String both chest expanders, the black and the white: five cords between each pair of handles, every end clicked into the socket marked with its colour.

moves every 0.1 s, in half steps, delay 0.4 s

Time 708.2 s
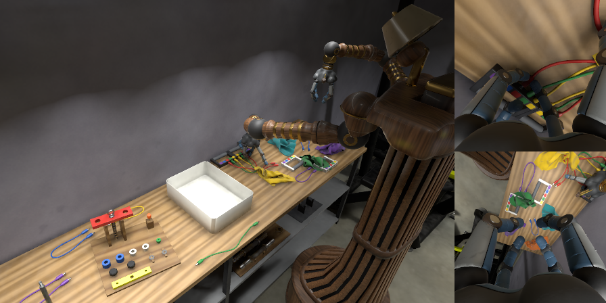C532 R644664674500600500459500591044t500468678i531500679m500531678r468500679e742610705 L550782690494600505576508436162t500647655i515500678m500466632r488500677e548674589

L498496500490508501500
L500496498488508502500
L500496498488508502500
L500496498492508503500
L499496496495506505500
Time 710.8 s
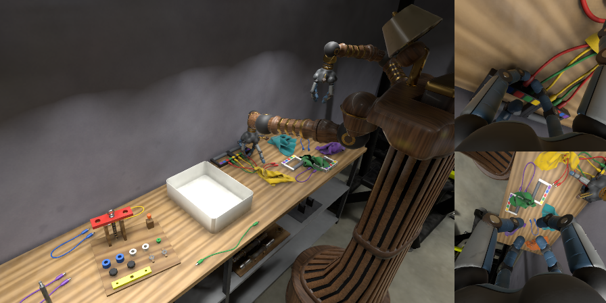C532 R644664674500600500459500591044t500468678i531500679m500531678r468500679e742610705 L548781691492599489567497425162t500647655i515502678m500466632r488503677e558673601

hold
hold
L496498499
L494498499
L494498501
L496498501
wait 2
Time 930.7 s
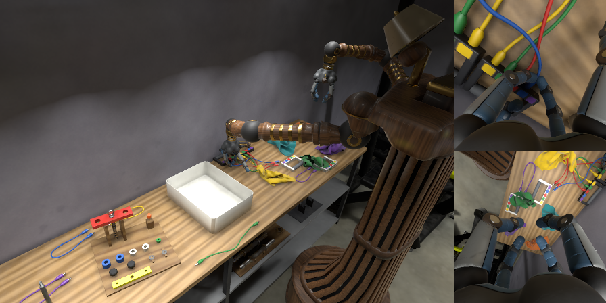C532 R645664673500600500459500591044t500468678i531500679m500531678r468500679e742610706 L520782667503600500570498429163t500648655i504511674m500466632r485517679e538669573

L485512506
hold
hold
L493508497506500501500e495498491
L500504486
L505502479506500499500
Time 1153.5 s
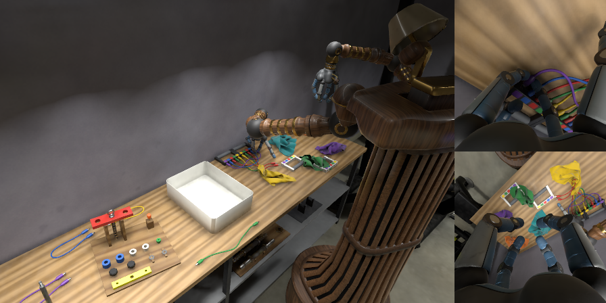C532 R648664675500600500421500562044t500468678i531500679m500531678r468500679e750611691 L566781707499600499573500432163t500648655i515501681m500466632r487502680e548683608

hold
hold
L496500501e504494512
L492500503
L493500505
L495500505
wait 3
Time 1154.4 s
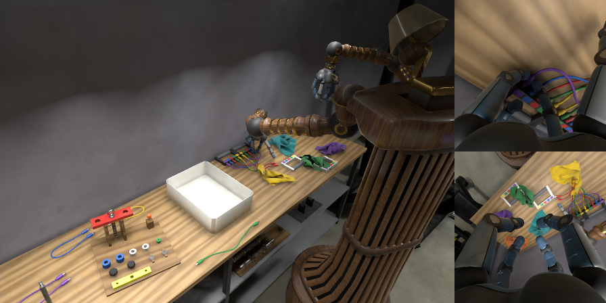C532 R648664675500600500421500562044t500468678i531500679m500531678r468500679e750611691 L565781708499600499573500432163t500648655i516501682m500466632r487503680e548682609

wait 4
L496500501
L494500501
L492500503
L492500503
hold
L494500501502502502500
hold
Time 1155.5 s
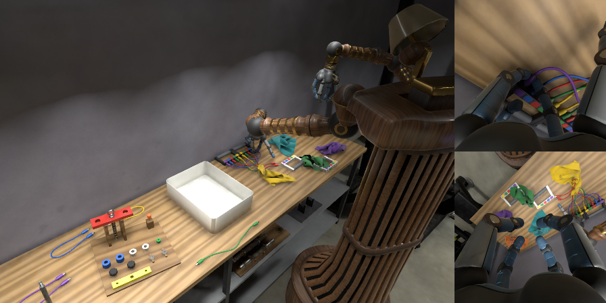C532 R648664675500600500421500562044t500468678i531500679m500531678r468500679e750611691 L565781709499600499573500432163t500648655i516503682m500466632r487505680e549682610

hold
hold
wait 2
L492500503
L491500505500502502500
hold
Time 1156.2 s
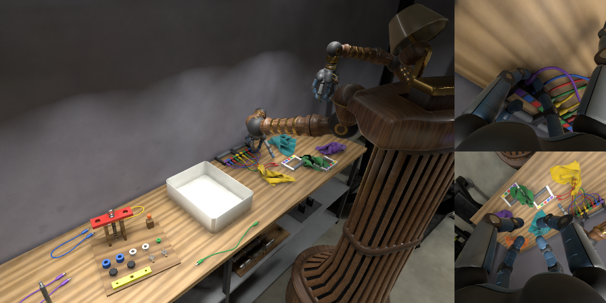C532 R648664675500600500421500562044t500468678i531500679m500531678r468500679e750611691 L564781709499600499573500431163t500648655i516504682m500466632r487506680e549682610

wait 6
L492500503
L490500503
L490500503
hold
hold
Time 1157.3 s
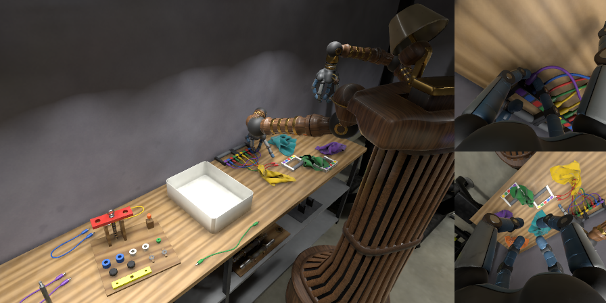C532 R648664675499600500421500562044t500468678i531500679m500531678r468500679e750611691 L564781709499600499572500431163t500648655i516505682m500466632r487508679e549682611

hold
hold
hold
hold
L490500503
L491500505
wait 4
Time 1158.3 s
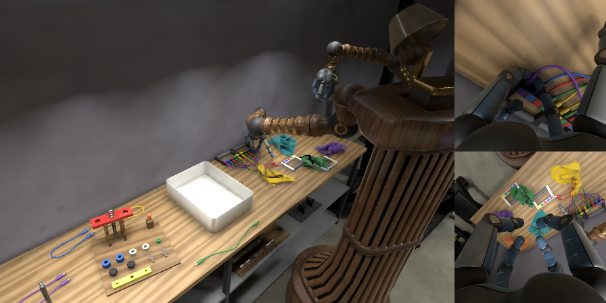C532 R648664675499600500421500562044t500468678i531500679m500531678r468500679e750611691 L564781710499600499572500431163t500648655i516505682m500466632r488510679e549682611

hold
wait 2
L499500496
L503498492
hold
hold
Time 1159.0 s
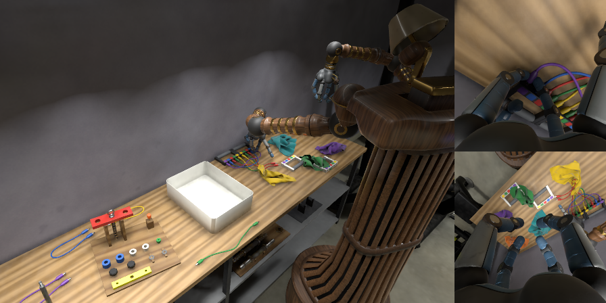C532 R648664675500600500421500562044t500468678i531500679m500531678r468500679e750611691 L563781710499600499572500431163t500648655i516501682m500466632r489509679e549682611

hold
hold
Li507503501r492500501
Li508505501
Li508507501r492500501
Li507504500r491499501
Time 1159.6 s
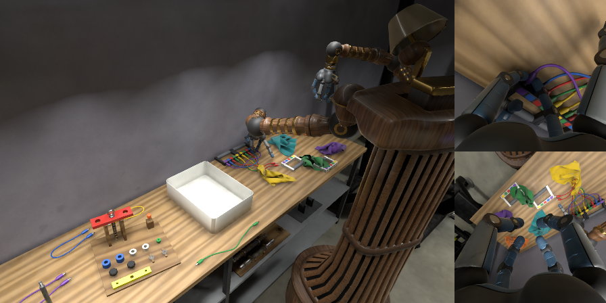C532 R648664675500600500421500562044t500468678i531500679m500531678r468500679e750611691 L564781710499600499572500431163t500648655i516498682m500466632r489506679e549682610

Li504500499r490498503
Li500496498r489497504
Li493496497r491496505
Lr497495503
Li494499498r502495501
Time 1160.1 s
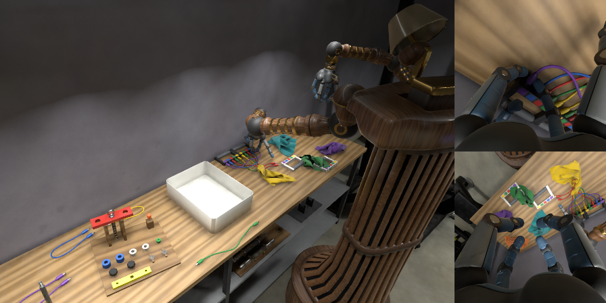C532 R648664675500600500421500562044t500468678i531500679m500531678r468500679e750611691 L563781710498600499572500431163t500648655i524504682m500466632r485507677e549682610

L500502498r507495500
Lr508495499
Li499500500r508496499
Lr505497498
L504498499r502499498
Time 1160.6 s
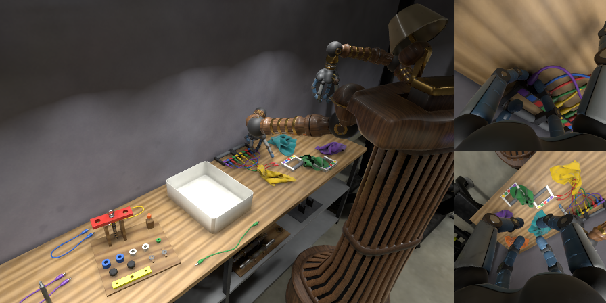C532 R648664675500600500421500562044t500468678i531500679m500531678r468500679e750611691 L563781709498600499572500431163t500648655i518500679m500466632r483506679e549682610

L507498495r495500500
L512500488i498501500r492501501
L518500483i497501500r492503500
L519498481i498501500r492504501
L520496483498504502500i500500499r495503501
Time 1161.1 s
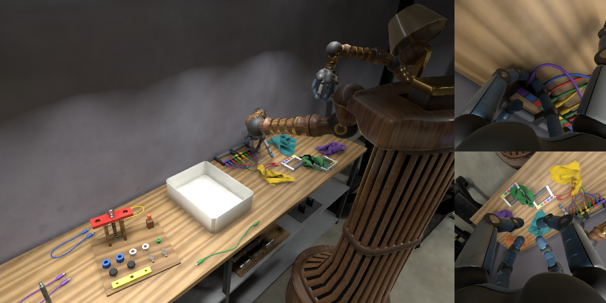C532 R648664675500600500421500562044t500468678i531500679m500531678r468500679e750611691 L563781709498600499572501431163t500648655i518500679m500466632r487505679e549682610

L516496487494510503500i501500500r501498500
L511496494r504494500
L506498499498502502500r505493500
Lr503495500
hold
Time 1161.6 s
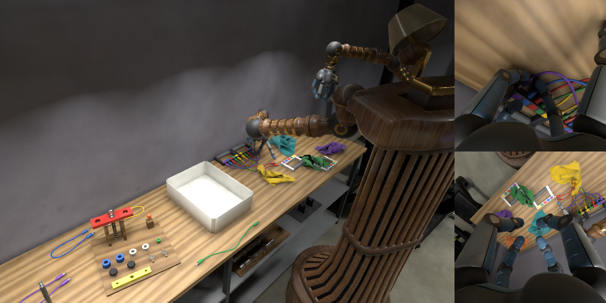C532 R648664675500600500421500562044t500468678i531500679m500531678r468500679e750611691 L568781705497600498570501429163t500648655i516501679m500466632r478508679e547683607

hold
hold
hold
hold
hold
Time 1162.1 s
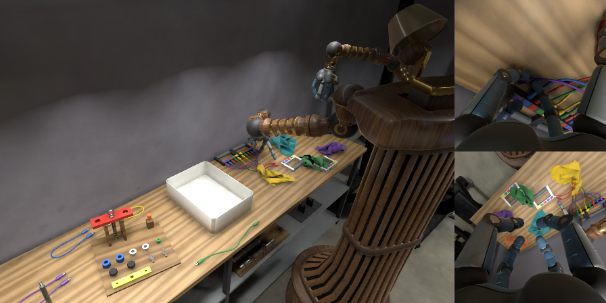C532 R648664675500600500421500562044t500468678i531500679m500531678r468500679e750611691 L568781705496600497569500427163t500648655i517501679m500466632r482501679e548682609

L502490498
L502480498e499486508
L502470502
L505464505
L506464513
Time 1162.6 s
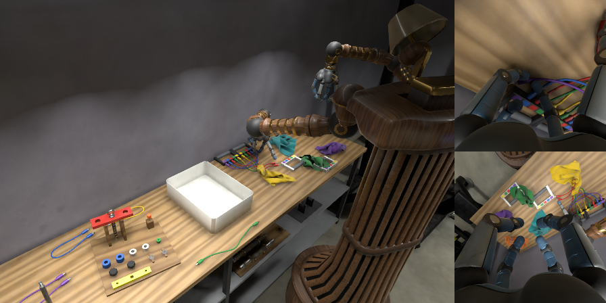C532 R648664675500600500421500562044t500468678i531500679m500531678r468500679e750611691 L568781705496600497569500427163t500648655i517501679m500466632r482501679e548682609

L505466519
L505474518
L506482513
L505490505
hold
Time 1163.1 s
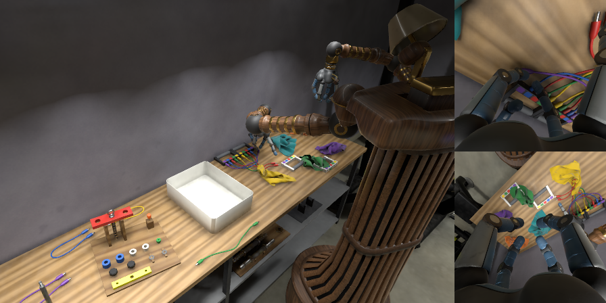C532 R648664675500600500421500562044t500468678i531500679m500531678r468500679e750611691 L569773707496600497569501427163t500648655i517501679m500466632r482501679e547678610

hold
hold
hold
hold
hold
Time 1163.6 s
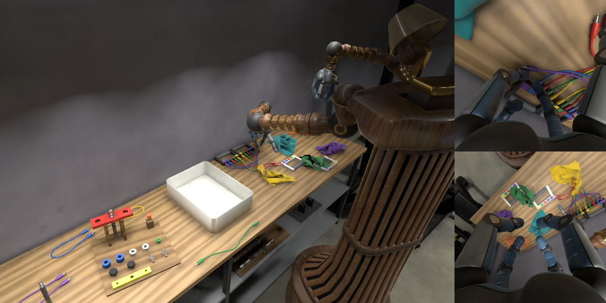C532 R648664675500600500421500562044t500468678i531500679m500531678r468500679e750611691 L569770710496600497569500427163t500648655i517501679m500466632r482501679e548676612

Li503499500r498499500
hold
hold
Li501500500
hold
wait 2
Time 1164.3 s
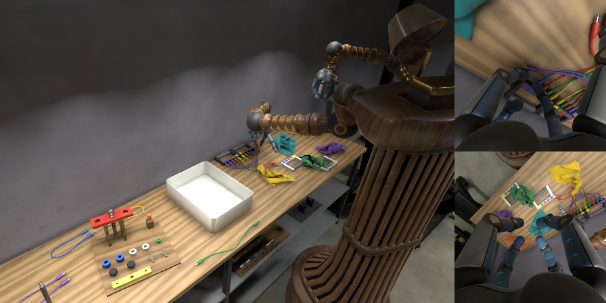C532 R648664675500600500421500562044t500468678i531500679m500531678r468500679e750611691 L569770710496600497569500427163t500648655i519500679m500466632r481500679e548676612

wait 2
L502496500500510500500
L502496500500520498500
L500498502500530498500e505494509
L501498504502540498500
L501496504502544498500
L500496502500542498500
L502496502500542498500e506492511
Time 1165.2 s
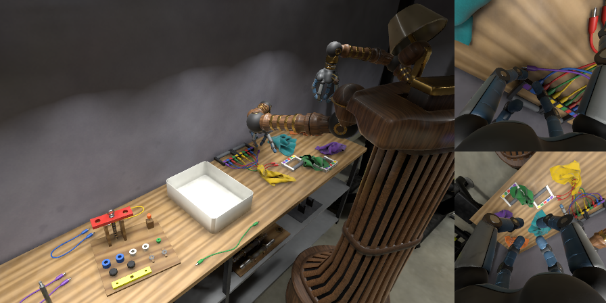C532 R648664675500600500421500562044t500468678i531500679m500531678r468500679e750611691 L569770710497600497561500421163t500648655i519500679m500466632r481500679e548676612

L503498504502544498500
L501498504502542498500
L500498502500542498500
L500496502500542498500e506492511
L501496504500540498500
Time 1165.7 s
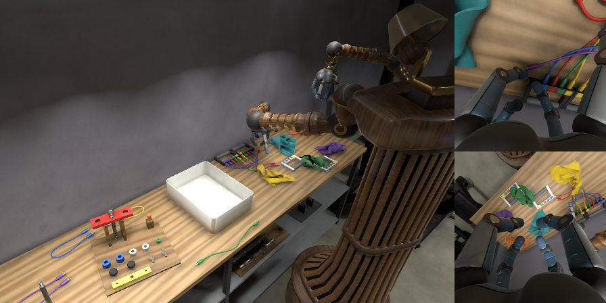C532 R648664675500600500421500562044t500468678i531500679m500531678r468500679e750611691 L569770711498600499523499403163t500648655i519500679m500466632r481500679e547674613

L501496504502534500500
L502496502502524500500
L502498498500512500500
hold
hold
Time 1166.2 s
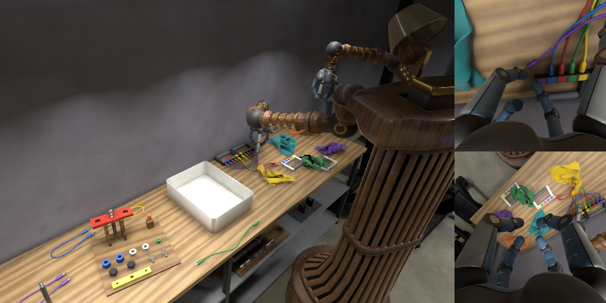C532 R648664675500600500421500562044t500468678i531500679m500531678r468500679e750611691 L568769713500600500480500402163t500648655i519500679m500466632r481500679e547672614

hold
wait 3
L505506491
L506518485
L507530477
L508536473
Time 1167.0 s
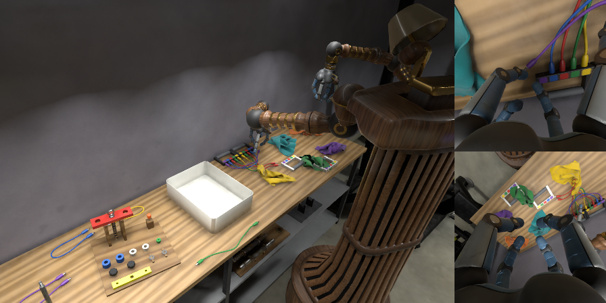C532 R648664675500600500421500562044t500468678i531500679m500531678r468500679e750611691 L568770713500600500475500403163t500648655i519500679m500466632r481500679e547672614

L507538479e503516493
L504532489500502500500
L503522495
L504514497
Lr497500500
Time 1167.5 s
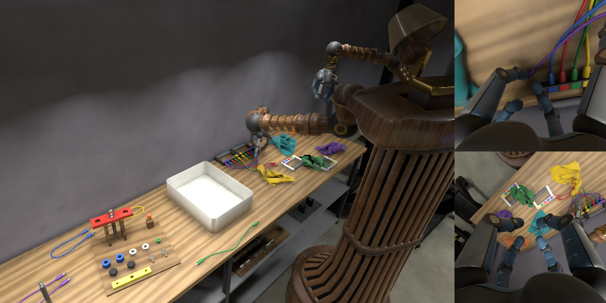C532 R648664675500600500421500562044t500468678i531500679m500531678r468500679e750611691 L569777708500600500475500403163t500648655i519500679m500466632r481500679e546676610

Lr493499501
Lr490498502
Li501501500r487497504
Li502501500r484496507
Li502501501r484495506
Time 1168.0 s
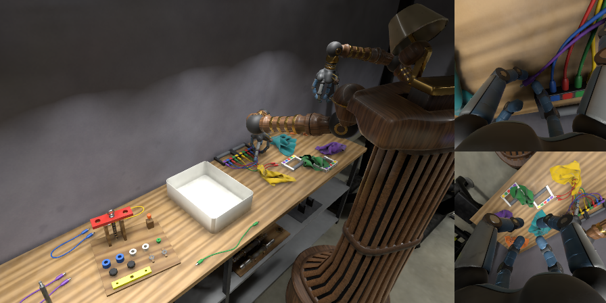C532 R648664675500600500421500562044t500468678i531500679m500531678r468500679e750611691 L570782707500600500474500403163t500648655i519500679m500466632r484501677e547678610

Li501500500r486494506
Li500499500r487493505
Li499499500r488493505
Lr489493505
hold
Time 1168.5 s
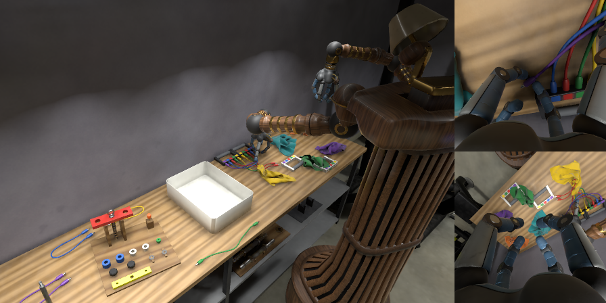C532 R648664675500600500421500562044t500468678i531500679m500531678r468500679e750611691 L570782707500600500474500403163t500648655i520500679m500466632r480500679e547679610

L496498501500502500500
L498494500500506500500r488494504
L498494500500512500500r487495504
L500496500502514500500r488496502
L500498500502510500500r490497501
L498502500r492496501
Lr493497502
Lr493496504
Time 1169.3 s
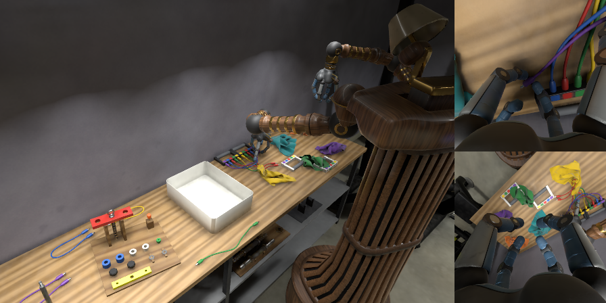C532 R648664675500600500421500562044t500468678i531500679m500531678r468500679e750611691 L570781707500600500470500404163t500648655i520500679m500466632r480499680e547678610

Lr494496504
Lr496496503
Lr496496503
hold
Lr494495503
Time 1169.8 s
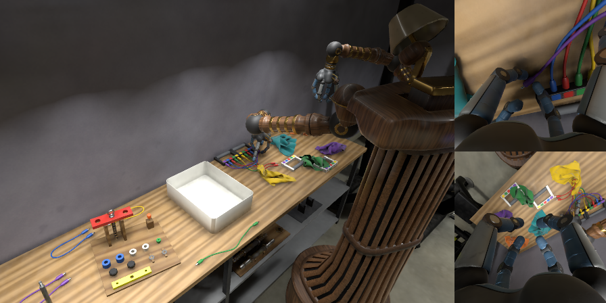C532 R648664675500600500421500562044t500468678i531500679m500531678r468500679e750611691 L570781706499600501467501406163t500648655i520500679m500466632r480500678e546678609

Lr493496502
Lr492496502
Lr491496501
Li492500499r494498501
Li487500495r509500498
Li486500494r512500496
Li485500491
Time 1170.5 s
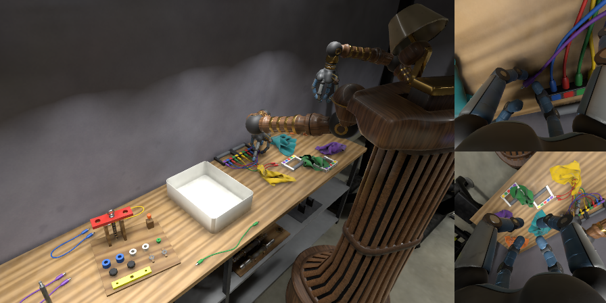C532 R648664675500600500421500562044t500468678i531500679m500531678r468500679e750611691 L570782706500600501467501406163t500648655i520500679m500466632r481500679e546678609

L502498500i484500490
Lr510499495
hold
Li487500492r512499494
Li488500493
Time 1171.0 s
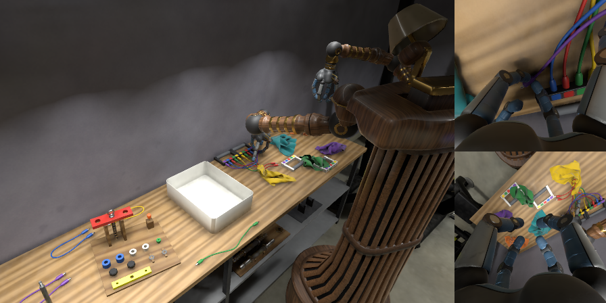C532 R648665675500600500421500562044t500468678i531500679m500531678r468500679e750611691 L570782707500600501466501406163t500648655i512500677m500466632r484500678e547678609

Li489500493
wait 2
L502490498
L502482498
L502480498
L504482499i493500495
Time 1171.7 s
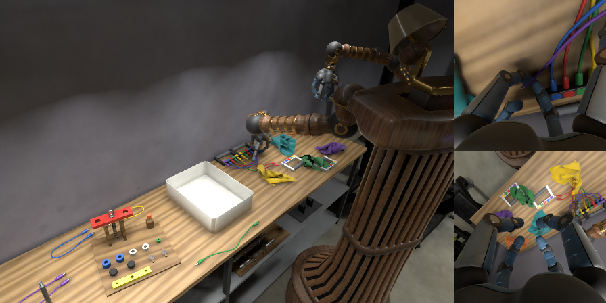C532 R648664675500600500421500562044t500468678i531500679m500531678r468500679e750611691 L570782707500600501466501406163t500648655i510500676m500466632r483500679e547678609

L504486499i493500495r507500497
hold
hold
Lr507500496
hold
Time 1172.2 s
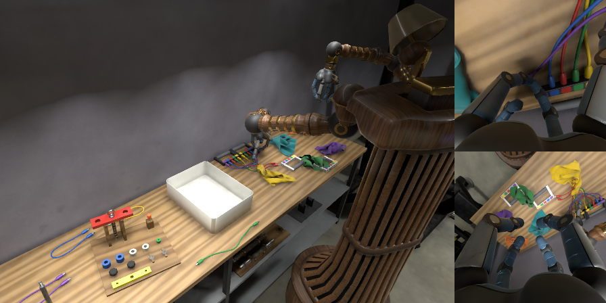C532 R648664675500600500421500562044t500468678i531500679m500531678r468500679e750611691 L570778707500600501466501406163t500648655i504500672m500466632r489500676e546677609

hold
hold
Li513500506r491500502
hold
Li514500506
Li508500504
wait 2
Li501500500
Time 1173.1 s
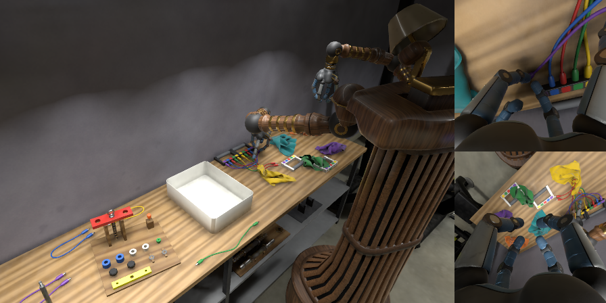C532 R648664675500600500421500562044t500468678i531500679m500531678r468500679e750611691 L570778707500600500466500406163t500648655i514500676m500466632r483500678e546677609

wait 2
L502486500
L502474502
L502464512498502500500e507480519
L501462522498504500500e512476529
L502472526500504500500
L502486524500504500500
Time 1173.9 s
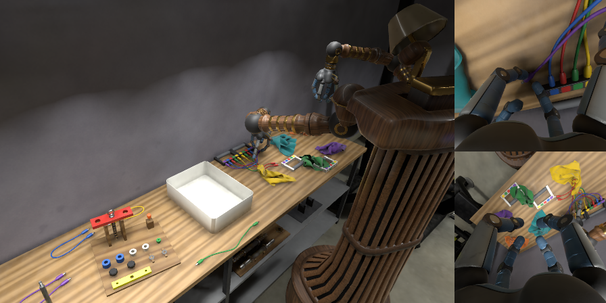C532 R648664675500600500421500562044t500468678i531500679m500531678r468500679e750611691 L570777707500600501466501406163t500648655i519500679m500466632r480500679e545676609

L502494512
hold
hold
hold
hold
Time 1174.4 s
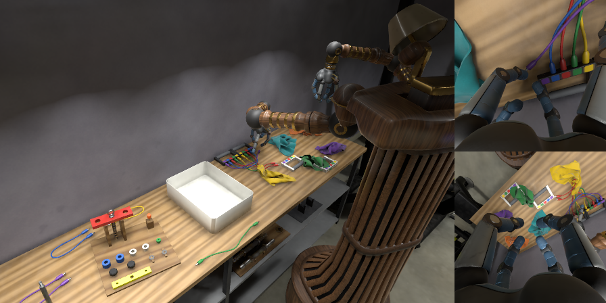C532 R648664675500600500421500562044t500468678i531500679m500531678r468500679e750611691 L570770713500600500463500407163t500648655i519500679m500466632r480500679e547672614

hold
hold
L503508493
L504520485500498500500
L502532475500496500500
L502536473500494500500
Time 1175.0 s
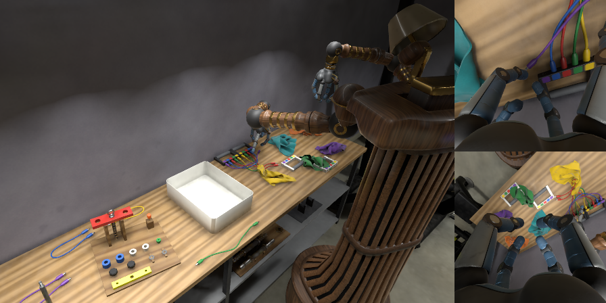C532 R648664675500600500421500562044t500468678i531500679m500531678r468500679e750611691 L569769713500600500463500407163t500648655i519500679m500466632r480500679e547672614

L503538479e505520495
L504534487
L503522493
L504514497
Lr495500502
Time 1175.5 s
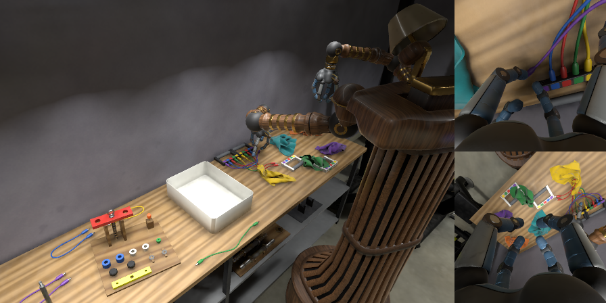C532 R648664675500600500421500562044t500468678i531500679m500531678r468500679e750611691 L569776709500600500466500406163t500648655i519500679m500466632r480500679e547676611

Lr492499503
Li501500501r488498504
Li502500501r486496505
Li503499501r485495505
Li504499502r484494505
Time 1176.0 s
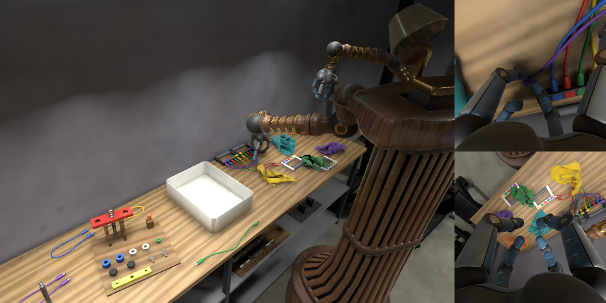C532 R648664675500600500421500562044t500468678i531500679m500531678r468500679e750611691 L570782707500600500466500406163t500648655i519500679m500466632r484501678e547678610

L498502500500500500500i505499502r484494506
L496502501r483494506
Li506500503r483494506
Li506501503
Li492501499r508497499
